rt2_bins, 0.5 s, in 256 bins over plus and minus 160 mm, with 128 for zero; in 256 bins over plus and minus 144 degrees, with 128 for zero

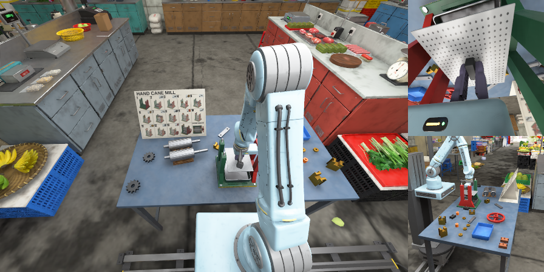R 431 18 136, 0 0 -100, -3 100 0, 13. Base. Head 0 49. Camera 18 184 779, 65 0 -76, 0 -100 0

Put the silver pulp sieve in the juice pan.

0 128 128 97 128 128 128 230 128 128 128 128 128
